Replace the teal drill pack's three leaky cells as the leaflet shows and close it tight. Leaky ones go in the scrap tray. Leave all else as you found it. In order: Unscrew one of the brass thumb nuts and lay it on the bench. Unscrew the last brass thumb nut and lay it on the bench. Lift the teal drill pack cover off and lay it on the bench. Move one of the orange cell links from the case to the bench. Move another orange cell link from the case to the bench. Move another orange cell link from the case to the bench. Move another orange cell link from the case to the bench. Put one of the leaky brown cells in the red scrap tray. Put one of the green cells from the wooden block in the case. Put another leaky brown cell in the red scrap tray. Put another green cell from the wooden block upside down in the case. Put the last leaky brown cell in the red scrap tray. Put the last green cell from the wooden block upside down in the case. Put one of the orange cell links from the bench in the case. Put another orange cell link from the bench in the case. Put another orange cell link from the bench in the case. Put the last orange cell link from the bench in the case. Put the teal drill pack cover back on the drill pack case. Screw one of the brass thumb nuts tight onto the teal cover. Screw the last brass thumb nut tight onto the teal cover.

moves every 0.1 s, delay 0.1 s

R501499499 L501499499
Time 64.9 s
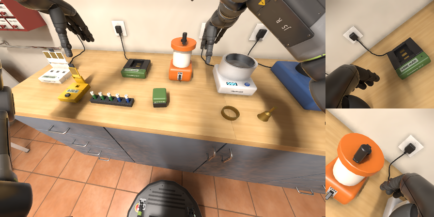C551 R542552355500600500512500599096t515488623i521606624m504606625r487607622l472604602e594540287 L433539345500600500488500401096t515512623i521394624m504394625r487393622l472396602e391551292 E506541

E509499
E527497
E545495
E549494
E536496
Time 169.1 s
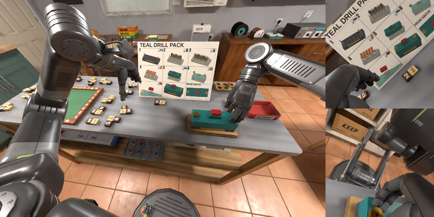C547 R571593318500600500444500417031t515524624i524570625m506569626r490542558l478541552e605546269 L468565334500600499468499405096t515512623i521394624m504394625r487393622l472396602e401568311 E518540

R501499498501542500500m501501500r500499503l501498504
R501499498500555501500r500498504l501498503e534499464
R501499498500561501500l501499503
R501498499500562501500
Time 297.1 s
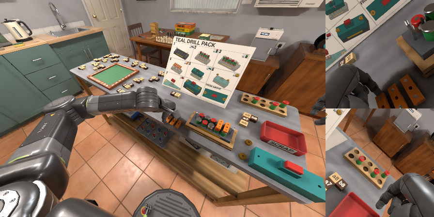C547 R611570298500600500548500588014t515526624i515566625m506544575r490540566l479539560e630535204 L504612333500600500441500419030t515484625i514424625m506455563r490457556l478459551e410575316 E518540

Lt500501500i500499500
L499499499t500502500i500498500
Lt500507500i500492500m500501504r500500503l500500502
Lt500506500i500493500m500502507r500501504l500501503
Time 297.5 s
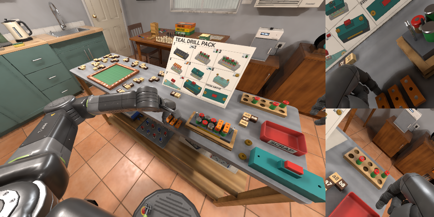C547 R611570298500600500548500588014t515526624i515566625m506544575r490540566l479539560e630535204 L504612334500600500441500419033t515486625i514422625m506455563r490457556l478459551e411575316 E518540

Lt500504500m500502507r500502507l501502506
Li500499500m500501507l501501503
Lr499499503
Lt500499500r500500502l500500502
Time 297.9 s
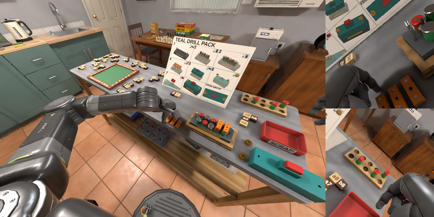C547 R611570298500600500548500588014t515526624i515566625m506544575r490540566l479539560e630535204 L504612334500600500441500419040t515491625i514416625m506457572r490459563l479460556e411575316 E518540

L499498499m500499501r500500502
hold
L499497499m500500501r500501501l500500502
L499497500r500501501
L499492500
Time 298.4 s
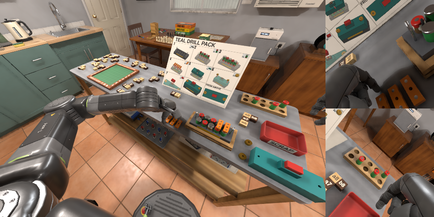C547 R611570298500600500548500588014t515526624i515566625m506544575r490540566l479539560e630535204 L504611333500600500441500419039t515490625i514416625m506456574r490459565l478461558e411575316 E518540

L499485500
L501475498e503485505
L504466497
L512460494
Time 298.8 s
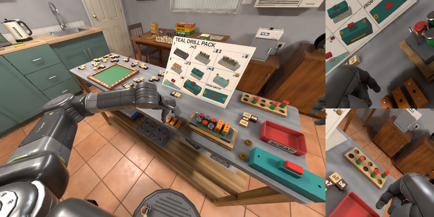C547 R611570298500600500548500588014t515526624i515566625m506544575r490540566l479539560e630535204 L504607334500600500441500419039t515490625i514416625m506457574r490460566l478460559e411572316 E518540

L523459490
L536463485
L546470481
L553478479
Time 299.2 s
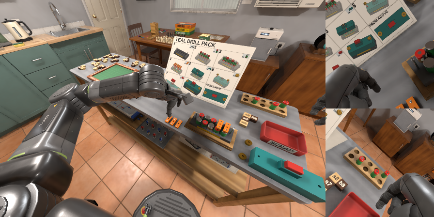C547 R611570298500600500548500588014t515526624i515566625m506544575r490540566l479539560e631535204 L512592330500600500441500419039t515490625i514416625m506457574r490460566l478460559e422565322 E518540

L556486478e564486510
L558492477e565488505
L557496477e563490500
L554500478e557495497
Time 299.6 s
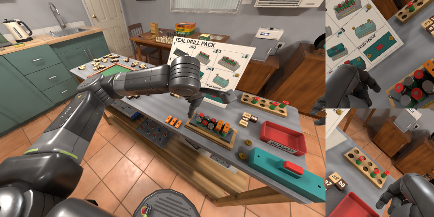C547 R611570298500600500548500588014t515526624i515566625m506544575r490540566l479539560e630535204 L535587321500600499441499419039t515490625i514416625m506457574r490460566l478460559e451560326 E518540

L547503481
L537505485
L526504489501500499500
L515503493
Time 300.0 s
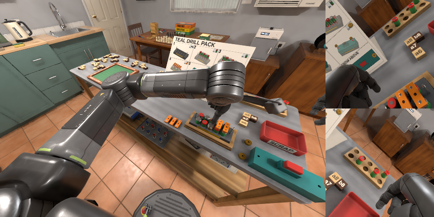C547 R611570297500600500548500588014t515526624i515566625m506544575r490540566l479539560e630535204 L551587315500600500441499419039t515490625i514416625m506457574r490460566l478460559e464558323 E518540

L506501496
hold
L499499499
hold
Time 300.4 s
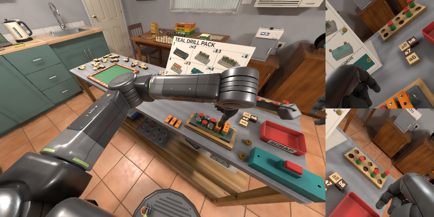C547 R611570298500600500548500588014t515526624i515566625m506544575r490540566l479539560e630535204 L555589313500600500441500419039t515490625i514416625m506457574r490460566l478460559e469559322 E518540

hold
L499504499
L499511499
L499517499
L499519500
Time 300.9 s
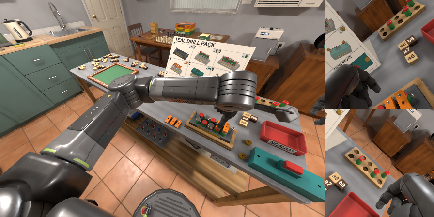C547 R611570298500600500548500588014t515526624i515566625m506544575r490540566l479539560e630535204 L556591313500600500441500419039t515490625i514416625m506457574r490460566l478460559e469560322 E518540

L498517499
L498514499
L498508499
hold
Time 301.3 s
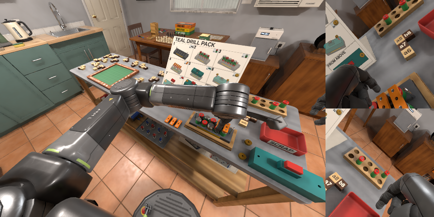C547 R611570298500600500548500588014t515526624i515566625m506544575r490540566l479539560e630535204 L555598313500600500441500419039t515490625i514416625m506457574r490460566l478460559e468564322 E518540

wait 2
Lt500497500i500505500
hold
Li500505500
Lt500497500i500505500
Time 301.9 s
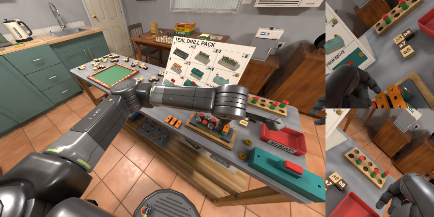C547 R611570298500600500548500588014t515526624i515566625m506544575r490540566l479539560e630535204 L555598313500600500441500419035t515488625i514420625m506457574r490460566l478460559e468565322 E518540

Li500505500
Lt500497500i500505500
L499499499t501496500i501500500
L499499499t501495500
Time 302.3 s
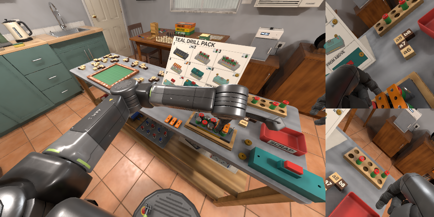C547 R611570297500600500548500588014t515526624i515566625m506544575r490540566l479539560e630535204 L555598313500600500441500419031t515485625i514423626m506457574r490460566l478460559e468565322 E518540

Lt500499500
Lt500494499i500509499m500500499
Lt501487497i501517497m500500497r500500497l501500498
Lt501481496i502521496
Lm500500497r500500497l501499497
Lt502481497i503520496m500500497r500500497
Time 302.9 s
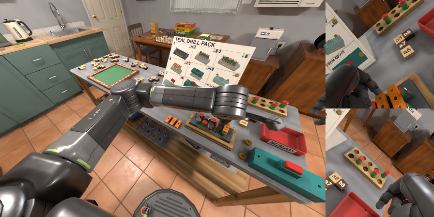C547 R611570297500600500548500588014t515526624i515566625m506544575r490540566l479539560e630535204 L555598313500600500441500419027t515483624i515425625m506457572r490460564l479460558e468565322 E518540

Lm500500497r500500497l500500498
Lt502481496m500500497r500500497l500500498
hold
L499498499m500500497r500499497l500499498
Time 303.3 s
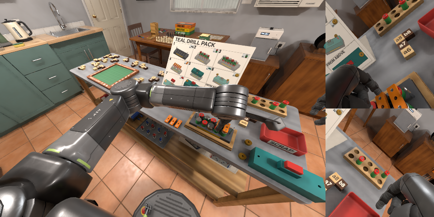C547 R611570297500600500548500588014t515526624i515566625m506544575r490540566l479539560e630535204 L555598313500600500441500419027t515482624i516425625m506457568r490460560l479460554e468565322 E518540

L499492499
L499486499m500500497l500499498
L499480499m500499498r500499498l500499498
L498479500e502486500
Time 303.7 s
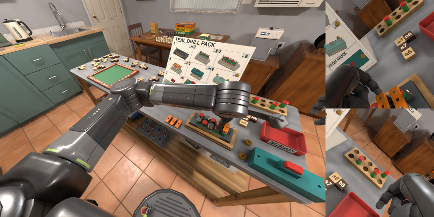C547 R611570297500600500548500588014t515526624i515566625m506544575r490540566l479539560e630535204 L556594313500600500441500419027t515482624i516425625m506456564r490459557l478458552e468563322 E518540

L496477501e499485501
L491476503m500499499r499498499e495485502
L480478507
L468481512
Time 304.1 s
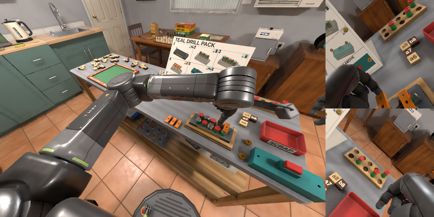C547 R611570298500600500548500588014t515526624i515566625m506544575r490540566l479539560e630535204 L554587314500600500441500419027t515482624i516425625m506455563r490458556l478458551e468559323 E518540

L456487517
L449494520
L445501522
L444505523e441508499
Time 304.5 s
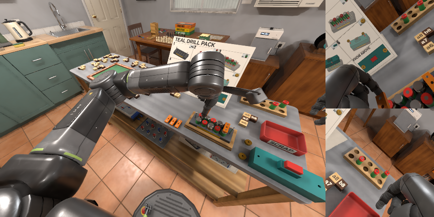C547 R611570298500600500548500588014t515526624i515566625m506544575r490540566l479539560e630535204 L538583321501600500441501419027t515482624i516425625m506455563r490457556l478458551e454558325 E518540

L444510523e439509495
L445513522e439511491
L447519520e441514486
L449523520
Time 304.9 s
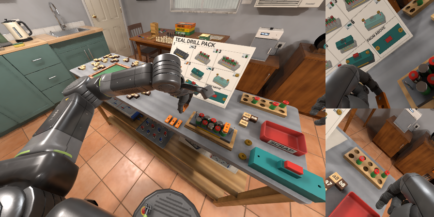C547 R611570297500600500548500588014t515526624i515566625m506544575r490540566l479539560e630535204 L518587329501600500441501419027t515482624i516425625m506455563r490457556l478458551e431562324 E518540

L454528519
L459533516
L471533511
L482532507t503481496
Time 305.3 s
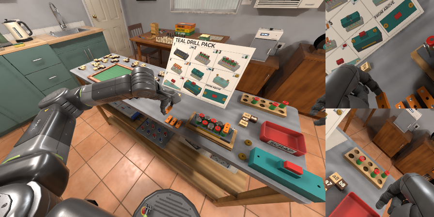C547 R611570298500600500548500588014t515526624i515566625m506544575r490540566l479539560e631535204 L502599337500600500441500419027t515482624i516425625m506455563r490457556l478458551e411568317 E518540

L492527502
L497522500
L499517499
L500514499
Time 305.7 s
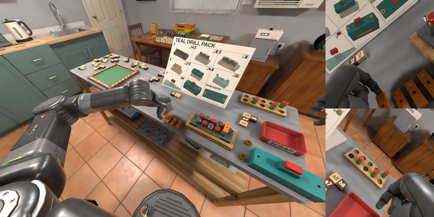C547 R611570298500600500548500588014t515526624i515566625m506544575r490540566l479539560e630535204 L499609338500600500441500419028t517482624i516425625m506455563r490457556l478458551e405573313 E518540

L499509499
hold
hold
hold
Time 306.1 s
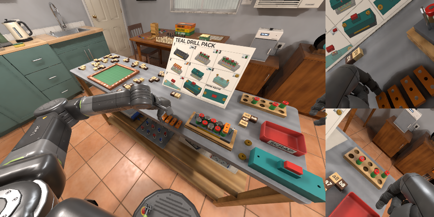C547 R611570298500600500548500588014t515526624i515566625m506544575r490540566l479539560e630535204 L499612338500600500441500419028t517482624i516425625m506455563r490457556l478458551e405575313 E518540

R492499502500499500500 Lt501486498i501515497
R484500506500498500500 Lt500495499i500505499
R473502511500495500500 Lt500501500i500499500
R464505514500494500500 L499498500t500501500
R456508517500491500500 Lt500502500i500498500
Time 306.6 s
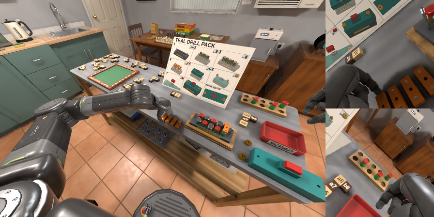C547 R607571300500600500546500589014t515526624i515566625m506544575r490540566l479539560e630533207 L499612338500600500441500419029t517484624i515424625m506455563r490457556l478458551e405575313 E518540

R450509520500489500500e490480533 L500497500t500502500i500498500
R447511522500487500500e488480536 L500497499t500505500i500494500m500501502r500501501l500501501
R445513522500486500500e486482539 L500496499t499505500i500494500m500501505r500501502l500500503
R446514522501486500500e485488541 L499490499m500502507r500502506l500501504
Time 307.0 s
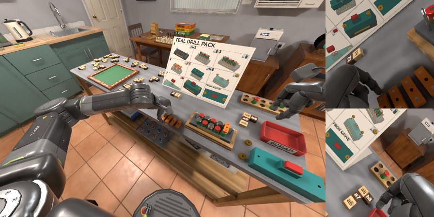C547 R587575309501600500531500595014t515526624i515566625m506544575r490540566l479539560e625524223 L499611338500600500441500419035t517488624i515419626m506455564r490458556l478458552e405575313 E518540

R446515521501485501500e483490541 L499483499t499502500m500501507r500501504l501502506
R447515521500485501500 L499474499500499500500m500500506r500503504e501485504
R447515521500485501500 L498467499500498500500r500502503l500500502
R447515522501487500500 L495458499500496500500r500501503l500500502
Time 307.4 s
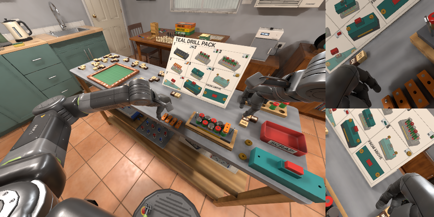C547 R567581317500600499513501599014t515526624i515566625m506544575r490540566l479539560e618521239 L498605338500600500442500419039t515490624i515416625m506457573r490460562l478460558e406570314 E518540

R449515521501488500500 L491452498500494500500m500500501
R455513518501490501500e475501537 L485449498500492500500r500500502
R462511515500492501500 L478449497500490500500r500499502l501501501
R472508511500495501500 L470452496500490500500
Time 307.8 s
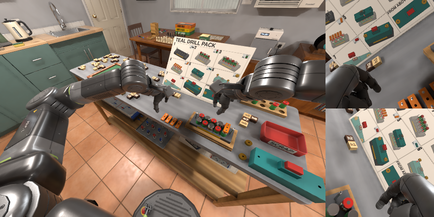C547 R551586324501600500499500600014t515526624i515567625m506544575r490540566l479539560e612521251 L496590338501600500447501415039t515491624i515416625m506457574r490461564l478460559e406564315 E518540

R481505507501497500500 L464457496500490500500
R490502503501498500500 L459463496499490500500
L457469496499491501500
L460476495500493501500
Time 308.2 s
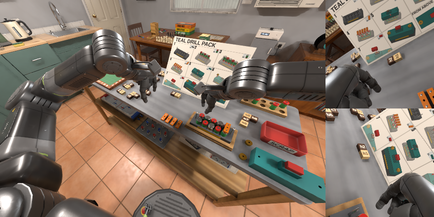C547 R542589328500600500494500600014t515526624i515566625m506544575r490540566l479539560e606521258 L483574337501600500459501409039t515491624i515416625m506457574r490460566l479461560e400557311 E518540

L466482496500495501500
L474488497500496500500e483495484
L483491498e488495488
L491495498500499500500
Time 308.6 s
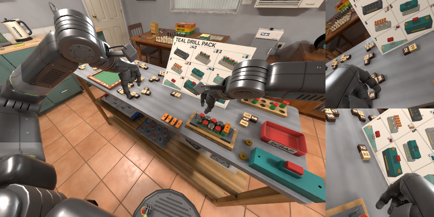C547 R542589328500600500493500600014t515526624i515567625m506544575r490540566l479539560e607521258 L469566336501600500467500406039t515491624i515416625m506457574r490460566l479461560e390554303 E518540

hold
hold
hold
hold
hold
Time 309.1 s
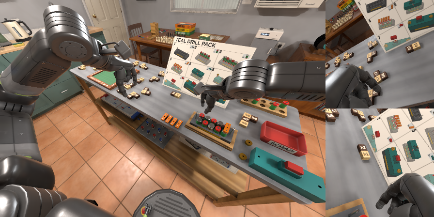C547 R542589328500600500493500600014t515526624i515567625m506544575r490540566l479539560e607522258 L467566336501600500467500406039t515491624i515416625m506457574r490460566l479461560e389554302 E518540

L502499498
R501499498 L503499498
hold
hold
hold
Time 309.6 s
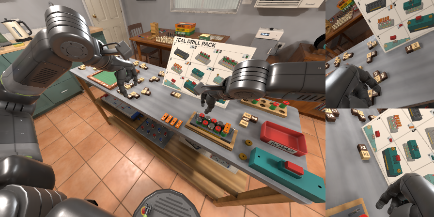C547 R542589328500600500493500600014t515526624i515567625m506544575r490540566l479539560e607522258 L467566336501600500467500405039t515491624i515416625m506457574r490460566l479461560e389554303 E518540

R501504499
R501510498
R501515498
R501517498
R501517498
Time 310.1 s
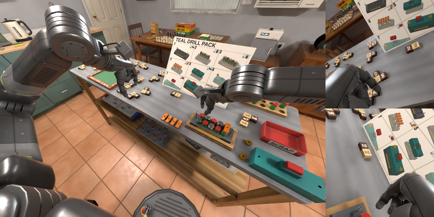C547 R542592328500600500493500600014t515526624i515567625m506544575r490540566l479539560e607523259 L467566336501600500467500406039t515491624i515416625m506457574r490460566l479461560e390554303 E518540

R501517498e499507505
R500515498e499505504
R500512499e499505504
R500507499e499504503
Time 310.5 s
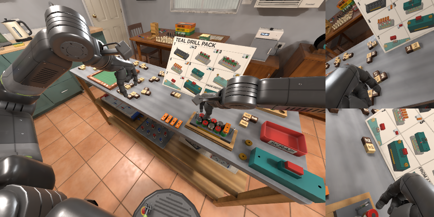C547 R543599328500600500493500600014t515526624i515567625m506544575r490540566l479539560e607526260 L467566336501600500467500406039t515491624i515416625m506457574r490460566l479461560e389554303 E518540

hold
hold
hold
hold
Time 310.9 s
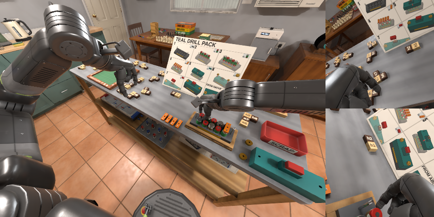C547 R542600328500600500493500600014t515527624i515567625m506544575r490540566l479539560e607527261 L467565335501600500467500406039t515491624i515416625m506457574r490460566l479461560e389553303 E518540

Rt500502500i500498500
Rt500504500i500495500
hold
Rt500504500i500495500
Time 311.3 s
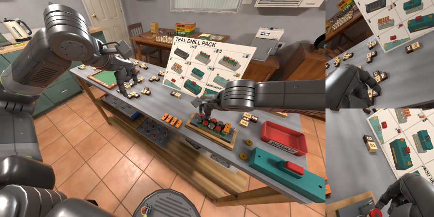C547 R542600328500600500493500600010t515529624i515564626m506544575r490540566l479539560e607527261 L467565335501600500467500406039t515491624i515416625m506457574r490460566l479461560e390553303 E518540

Rt500502500i500496499
Rt501508498i502491497m500500497r500500498l500500498
Rt501514496i502485495r500500497
Rt501515495i502485495m500500497l501500497
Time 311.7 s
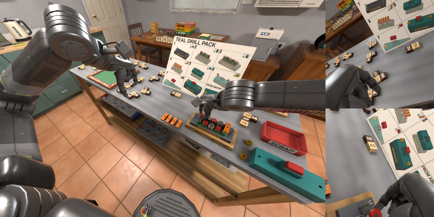C547 R542600328500600500493500600009t515530624i516562625m506544573r491540565l478539559e607527261 L467565335501600500467500406039t515491624i515416625m506457574r490460566l479461560e390553303 E518540

Rt501516495i502485495m500500497r500500497
Rm500500497r499500497l501501498
Rm500500497l500500498
Rm500500497r500500497l500500498
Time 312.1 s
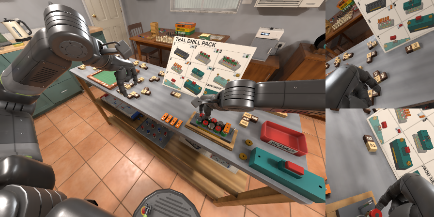C547 R542600328500600500493500600008t515530624i515562625m506544569r490540561l479540556e607527261 L467565335501600500467500406039t515491624i515416625m506457574r490460566l479461560e390553303 E518540

hold
Rm500500497r500501497l500501498
R501495499
R501488499m500500497r500501498l500501498
R501480499
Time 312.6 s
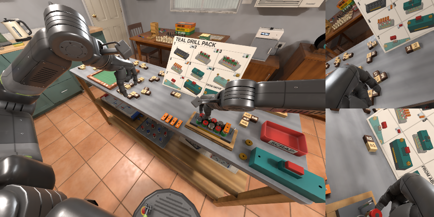C547 R542600328500600500493500600008t515530624i515562625m507544565r490541558l478541553e607526261 L467565335501600500467500406039t515491624i515416625m506457574r490460566l479461560e389553303 E518540

R500476499
R500473499m500501498r499501499l500501499
R500473499
R502472498500501500500e499485491
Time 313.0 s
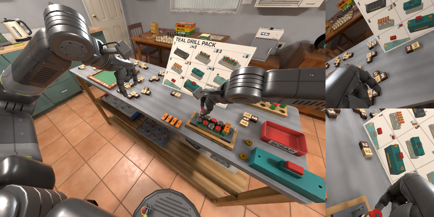C547 R542590328500600500493500600008t515530624i515562625m507545563r490542557l478542551e607522258 L467565335501600500467500406039t515491624i515416625m506457574r490460566l479461560e390553303 E518540

R504472497
R512473495500503500500
R523476491500505500500
R537481487500508500500
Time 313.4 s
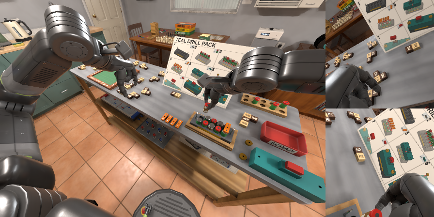C547 R546581326500600500497500600008t515530624i515562625m507545562r490542556l478542551e609518253 L467566336501600500467500406039t515491624i515416625m506457574r490460566l479461560e390553303 E518540

R548485483500511501500e525500464
R556492480500513500500e527504460
R559496478500514500500e527509459
R559501478499514500500e525512460
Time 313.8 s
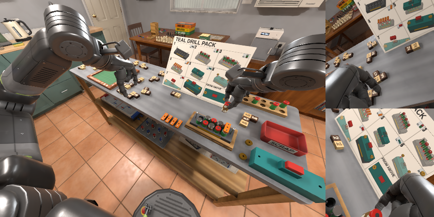C547 R562577320500600500510500600008t515530624i515562625m507545562r490542556l478542551e616518242 L467565335501600500467500406039t515491624i515416625m506457574r490460566l479461560e389553303 E518540

R558503478499515500500
R558506479500516499500 L500499499
R557508479500516499500
R557510479500516500500e516520463
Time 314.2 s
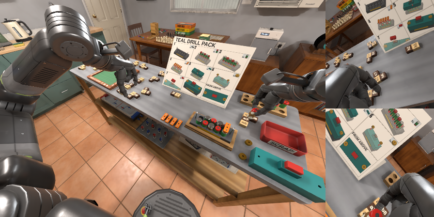C547 R584579313500600500529500596008t515530624i515562625m507545562r490542556l478542551e625524227 L467566336501600500467500406039t515491624i515416625m506457574r490460566l479461560e389554303 E518540

R557511479500516500500
R557512479500515499500
R555514480499513499500
R551515482499511500500
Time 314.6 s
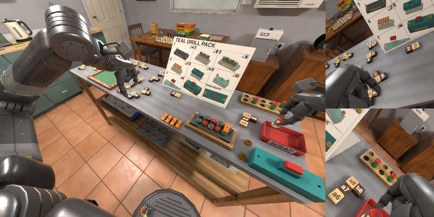C547 R606584305500600500548500588008t515530624i515562625m507545562r490542556l478542551e630533214 L467566336501600500467500406039t515491624i515416625m506457574r490460566l479461560e389554303 E518540

R544515484500510500500
R535513487500507499500
R525510490500505499500
R515506494
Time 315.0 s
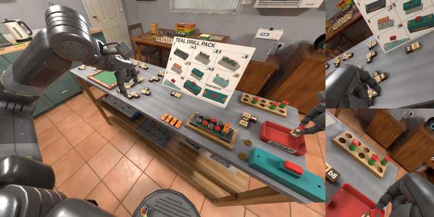C547 R621589299499600500558500582008t515530624i515562625m507545562r490542556l478542551e632542204 L467566336501600500467500406039t515491624i515416625m506457574r490460566l479461560e389554303 E518540

R506503497
hold
hold
Rt503516495r500501499
hold
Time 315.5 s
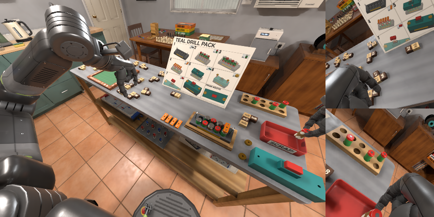C547 R624591298500600500559500581008t515530624i515562625m507545562r490542556l478542551e632544202 L467566336501600500467500406039t515491624i515416625m506457574r490460566l479461560e389554303 E518540

R500498499500501500500
R500501500
R500507500
R501513500
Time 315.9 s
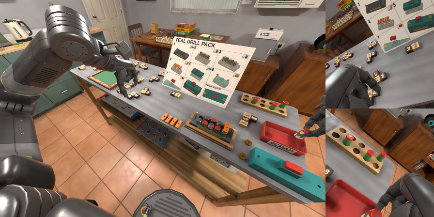C547 R624591298500600500559500581008t516531624i515562625m507545562r490543556l478542551e632544202 L467566336501600500467500406039t515491624i515416625m506457574r490460566l479461560e389554303 E518540

R502517500
R502518501
R501519500e502510500
R500518500
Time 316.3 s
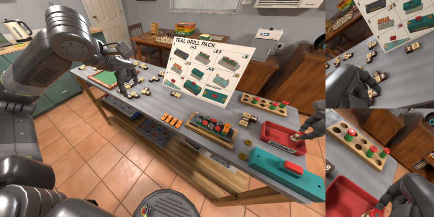C547 R625597298500600500559501581008t516531624i515562625m507545562r490543556l478542551e633545202 L467566336501600500467500406039t515491624i515416625m506457574r490460566l479461560e389554303 E518540

R499515499
R499509500
hold
hold
